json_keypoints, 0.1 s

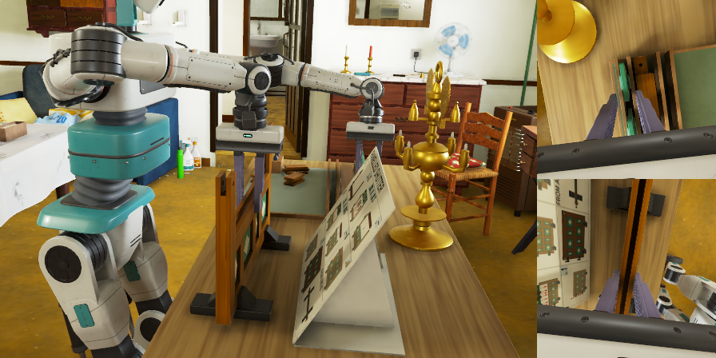R 445 -242 155, 0 0 -100, -100 -8 0, 25. L 660 230 86, 3 -25 -97, -99 -11 0, 36. Base. Camera 725 -1309 546, -21 93 -29, 97 23 3
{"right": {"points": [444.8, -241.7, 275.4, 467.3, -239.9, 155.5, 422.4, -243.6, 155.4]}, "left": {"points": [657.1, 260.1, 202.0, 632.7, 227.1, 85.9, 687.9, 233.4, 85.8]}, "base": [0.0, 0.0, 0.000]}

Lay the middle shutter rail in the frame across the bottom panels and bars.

{"right": {"points": [444.6, -240.6, 275.4, 475.9, -237.5, 155.3, 412.3, -242.6, 155.5]}, "left": {"points": [656.9, 261.1, 201.8, 647.7, 229.7, 85.6, 672.4, 232.5, 85.6]}, "base": [-0.1, 0.0, 0.000]}
